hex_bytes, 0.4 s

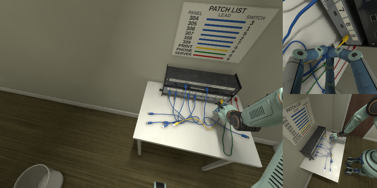R 478 642 388, 21 71 67, 93 -36 8, 4, tips 0 -13 146, 3 2 141, -12 7 146. Base. Camera 758, 0 78 62, 100 0 0

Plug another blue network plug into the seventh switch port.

9696BAA6481B8E1781FFF800800800810801809800800800800800800
